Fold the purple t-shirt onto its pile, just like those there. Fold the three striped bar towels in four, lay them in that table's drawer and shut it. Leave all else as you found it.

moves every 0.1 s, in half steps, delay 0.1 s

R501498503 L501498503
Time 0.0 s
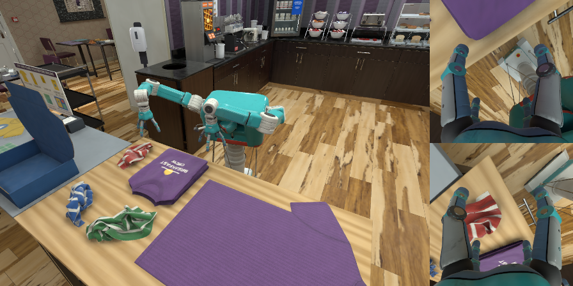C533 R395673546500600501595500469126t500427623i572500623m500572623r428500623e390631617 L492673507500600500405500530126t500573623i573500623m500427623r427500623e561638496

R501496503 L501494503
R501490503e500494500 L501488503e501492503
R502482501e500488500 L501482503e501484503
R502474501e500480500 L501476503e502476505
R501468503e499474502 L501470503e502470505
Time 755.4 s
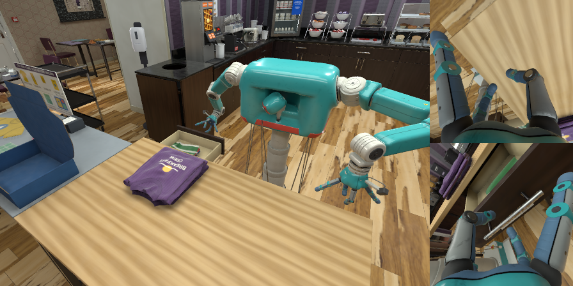C533 R478714612450534420518594528031t500478623i596500608m500523623r405500610e503641608 L612654385500600500471500404027t500520623i594500610m500480623r404500609e681592405

R502514500496500504500e584550481
R504506500e560534485
R500498500500500502500
hold
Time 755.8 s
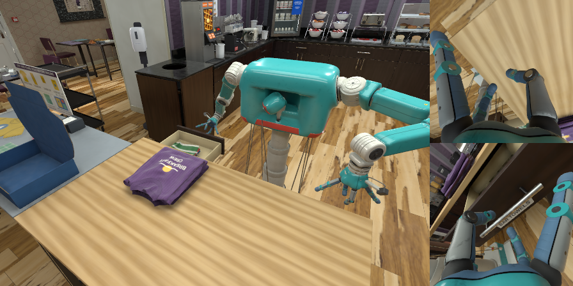C533 R479716611450530419516595526031t500478623i596500608m500523623r405500610e514648605 L612654385500600500471500404027t500520623i594500610m500480623r404500609e681592405

R498498500
R500498498
R496502494e488498498
R490508486e476498498
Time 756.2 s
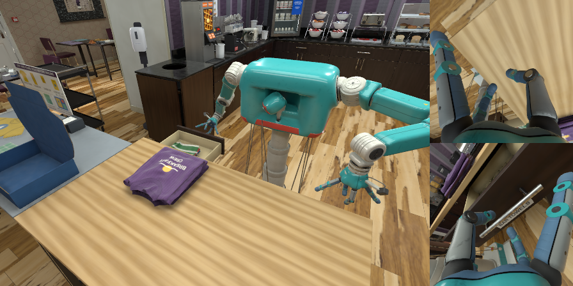C533 R479717611450530419516595526031t500478623i596500608m500523623r405500610e513648605 L612654385500600500471500404027t500520623i594500610m500480623r404500609e681592405

R486510480e468496496
R486512476
R486510476
R490510478
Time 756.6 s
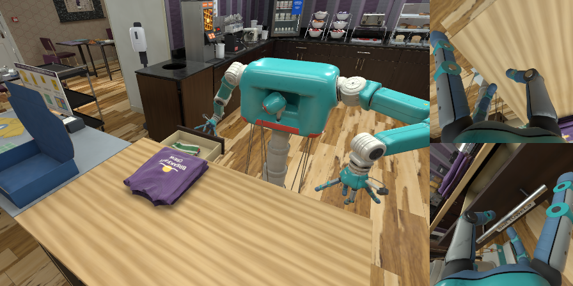C533 R475719607450530419515595526031t500478623i596500608m500523623r405500610e507647604 L612654385500600500471500404027t500520623i594500610m500480623r404500609e681592405

R490506484
R494504490
R498500496
hold
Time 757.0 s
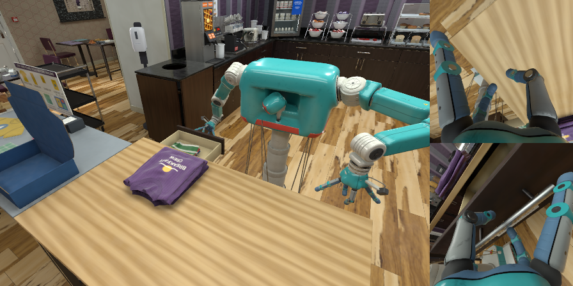C533 R474721604450531419516595526031t500478623i596500608m500523623r405500610e505647603 L612654385500600500471500404027t500520623i594500610m500480623r404500609e681592405

R500498500
hold
R500498500
Rt500505500m500495500
hold
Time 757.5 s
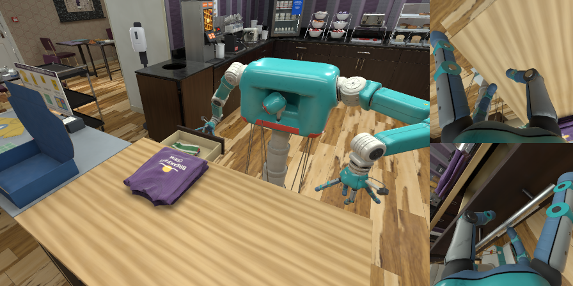C533 R474721604450531419516595526030t500479623i596500608m500522623r405500610e505647603 L612654385500600500471500404027t500520623i594500610m500480623r404500609e681592405

Rt500505500m500495500
Rt500505500m500495500
Rt500505500m500495500
Rt500505500m500495500
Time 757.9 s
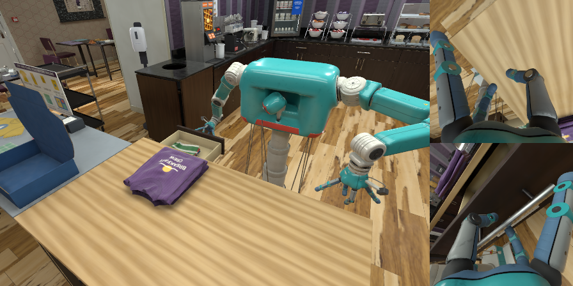C533 R474721604450531419516595526017t500486623i596500608m500516623r405500610e505647603 L612654385500600500471500404027t500520623i594500610m500480623r404500609e681592405

Rt500505500m500495500
Rt500505500m500495500
Rt500505500m500495500
Rt500505500m500494500
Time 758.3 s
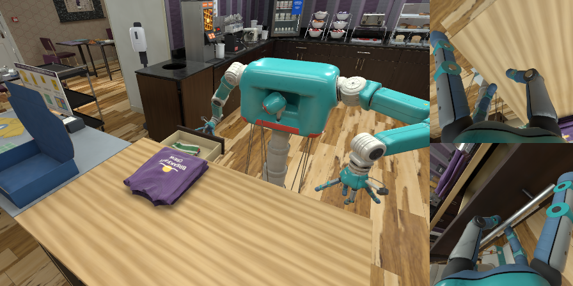C533 R474721604450531419516595526006t500492623i596500608m500511624r405500610e505647603 L612654385500600500471500404027t500520623i594500610m500480623r404500609e681592405

Rt500505500m500499499
Rt500505497i499500501m500491495r499500499
Rt500513491i496500504m500479486r501500501
Rt500520484i495500504m500469475r504500503
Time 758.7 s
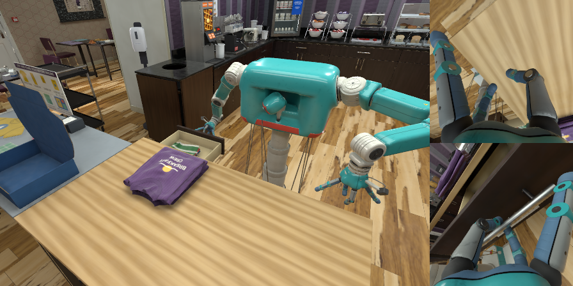C533 R474721604450530419515595526000t500495623i597500608m500509623r405500610e505647603 L612654385500600500471500404027t500520623i594500610m500480623r404500609e681592405

Rt500521483m500468473r506500505
Rt500520484m500469474
Rt500519485m500471475r505500504
Rr507500505
Rm500471476r508500506
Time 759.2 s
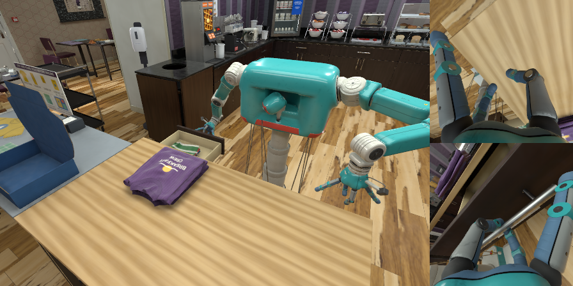C533 R473721603450530419515595526000t500497621i597500607m500506622r405500610e504647603 L612654385500600500471500404027t500520623i594500610m500480623r404500609e681592405

hold
Ri495500504r509500507
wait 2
R498496498
R494496490
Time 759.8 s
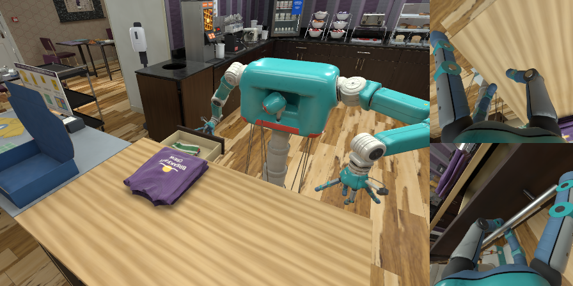C533 R473721603451531418516595526000t500498620i598500607m500506622r406500610e503647603 L612654385500600500471500404027t500520623i594500610m500480623r404500609e681592405

R488498478
R482500470t500514489m500471475
R476502464t500513489
R476506460i494500505r508500506
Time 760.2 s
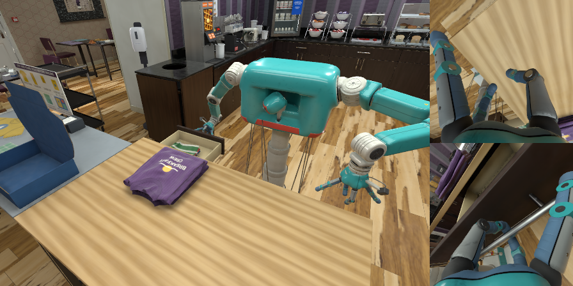C533 R471720598451531419516595527000t500502618i595500609m500505622r413500616e495643602 L612654385500600500471500404027t500520623i594500610m500480623r404500609e681592405

R478502462i495500504
R482502468i495500504
Ri495500504
R492504488t500513490i495500504m500470474
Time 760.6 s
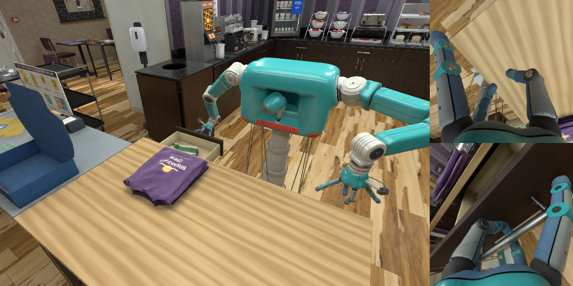C533 R468720595450531419516595527000t500501617i591500613m500506622r416500618e490641602 L612654385500600500471500404027t500520623i594500610m500480623r404500609e681592405

Rt500512490i494500504m500472475
Rt500506495i494500504m500479484r503500502
R498498500500500500500t500500499i494500504m500488492r505500503
Rt500493503i494500503m500499499r504500502
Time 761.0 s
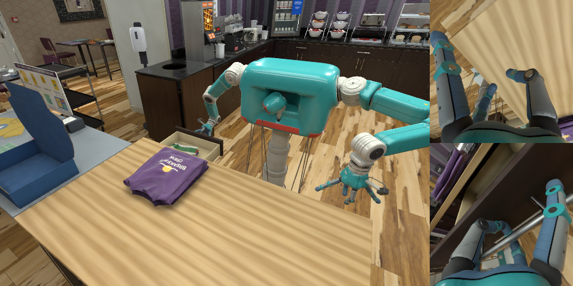C533 R468720595451531419516595527000t500500618i585500616m500506622r417500619e490641602 L612654385500600500471500404027t500520623i594500610m500480623r404500609e681592405

Rt500493503i494500503m500500499r498500499
Rr495500497
Ri501500500
Rt500504498i504500498m500490494r494500496
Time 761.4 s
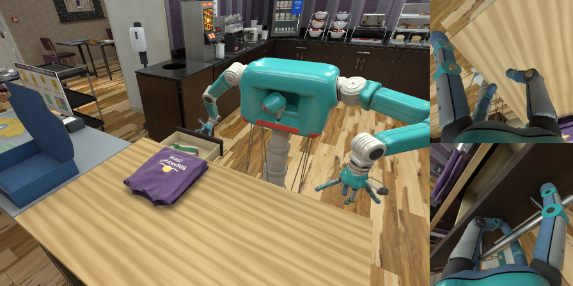C533 R468720595450531419516595527000t500496619i581500619m500507622r416500618e490641602 L612654385500600500471500404027t500520623i594500610m500480623r404500609e681592405

Rt500512492i503500499m500478484
Rt500516487i499500501m500473476r498500498
Rt500511492i494500503m500480484r503500502
Rt500503497i494500503m500489492r506500504
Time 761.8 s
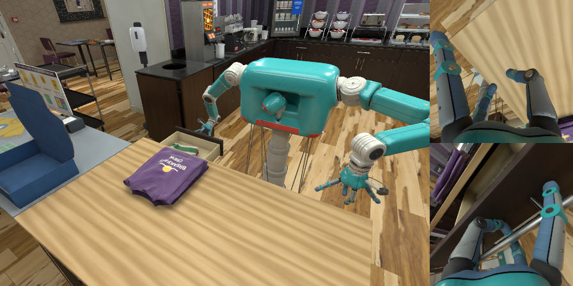C533 R468720595450531419516595527000t500499617i582500619m500505621r414500617e490641601 L612654385500600500471500404027t500520623i594500610m500480623r404500609e681592405

Rt500496502i494500503m500499500r506500503
Rt500494502i495500503m500502501r502500501
Rt500495502i501500500r498500498
R500500496t500504498i505500497m500490494r498500498
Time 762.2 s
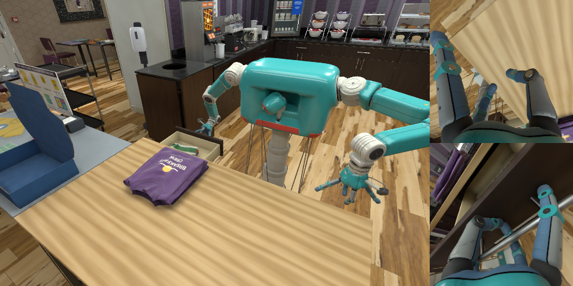C533 R468720595450531419516595527000t500494618i577500621m500507622r418500619e490641601 L612654385500600500471500404027t500520623i594500610m500480623r404500609e681592405

R496500490t500513492i505500497m500478483r499500499
R490498480t500517489i501500499m500473477r503500501
R482498470t500516489i498500501r504500502
R476498460t500515490i497500502r505500503
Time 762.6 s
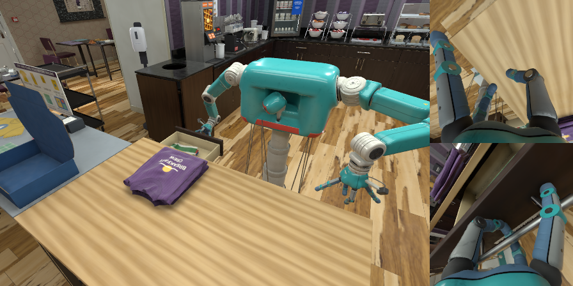C533 R467721593451532419517595528000t500499617i580500620m500505620r419500619e488640601 L612654386500600500471500404027t500520623i594500610m500480623r404500609e681592405

R476498458t500515490i496500502
Rm500473478r505500503
R490500482
Rt500516489r504500502
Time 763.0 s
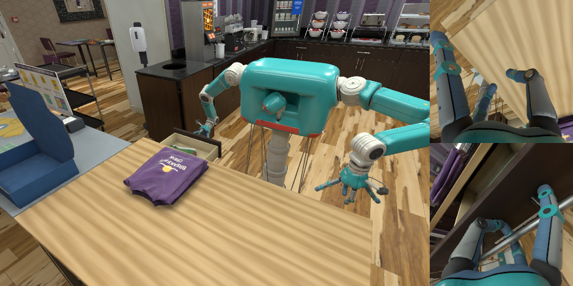C533 R465720589451532419516595528000t500499618i577500621m500505620r420500620e485639600 L612654386500600500471500404027t500520623i594500610m500480623r404500609e681592405

R500498500500500500500t500515489
Rt500514488i498500501m500474477
hold
Rt500512489r503500501
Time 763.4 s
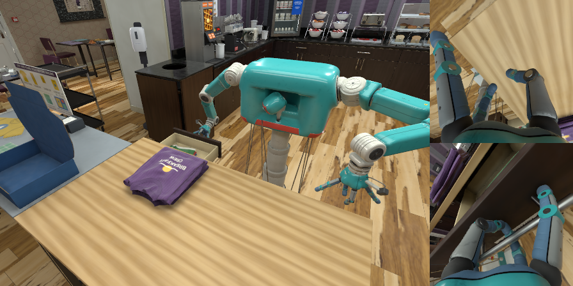C533 R465720589451533419517595528000t500500617i576500621m500506621r421500621e485639600 L612654385500600500471500404027t500520623i594500610m500480623r404500609e681592405

Rt500511490m500474477
Rt500507492i496500502m500478481r505500502
Rt500502497i494500503m500487490r506500503
Rt500496501m500497498
Rt500492503i496500502m500504502
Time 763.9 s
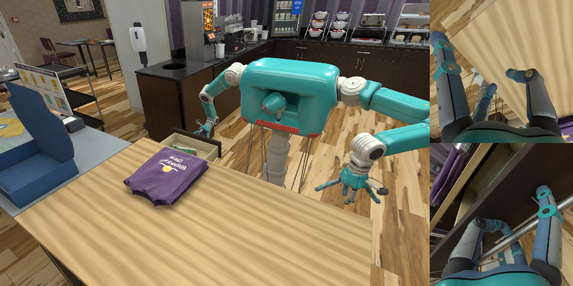C533 R465720589451532419516595528000t500497617i575500622m500505620r423500621e485639600 L612654385500600500471500404027t500520623i594500610m500480623r404500609e681592405

Ri502500499m500504502r501500500
Rt500496502i506500497r496500498
Rt500506497i508500495m500489493r493500496
Rt500514492i506500497m500477482r495500497
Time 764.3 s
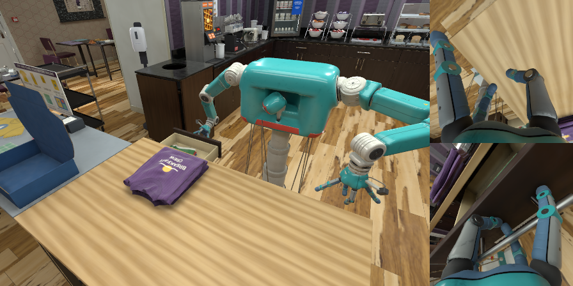C533 R465720590451532419516595528001t500493618i578500621m500508621r422500621e485639600 L612654385500600500471500404027t500520623i594500610m500480623r404500609e681592405

Rt500518489i501500499m500474478r499500500
Rt500511494i494500503m500483487r506500503
Rt500503499i494500503m500492495r506500503
Rt500496502i494500503m500501501r506500503
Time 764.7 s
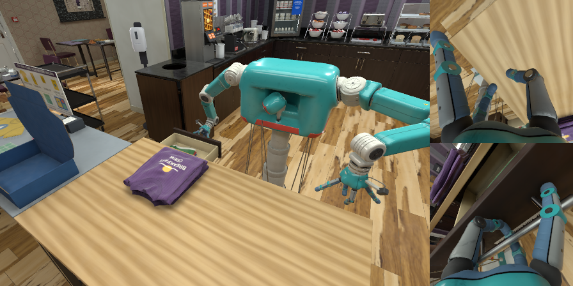C533 R465720589451532419516595528000t500497618i579500620m500505619r420500620e485639600 L612654385500600500471500404027t500520623i594500610m500480623r404500609e681592405

Rt500494502m500503502r505500502
Ri502500499m500503502r499500500
Rt500499500i507500497m500496498r495500498
Rt500509495i507500496m500483488r495500497
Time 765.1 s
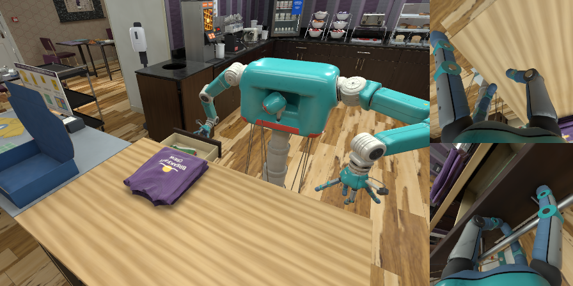C533 R465720589451532419516595528000t500494618i577500621m500508621r421500620e485639600 L612654385500600500471500404027t500520623i594500610m500480623r404500609e681592405

Rt500517489i503500498m500473477r499500499
Rt500514491i497500501m500479482r503500501
Rt500506496i494500503m500487490r506500503
Rt500499501i494500503m500496498r506500503
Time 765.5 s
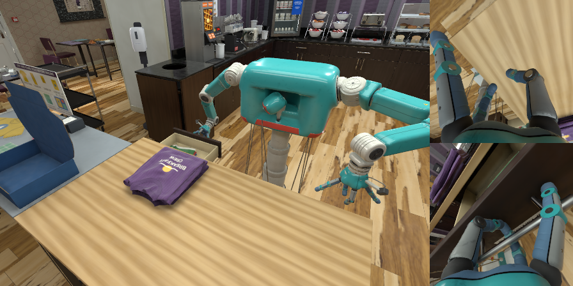C533 R465720589451532419516595528000t500497617i580500619m500505620r419500619e485639600 L612654385500600500471500404027t500520623i594500610m500480623r404500609e681592405

Rt500494503i494500503m500504502r506500503
Ri499500500r502500501
Ri504500498r497500499
Rt500505498i508500496m500488493r494500497
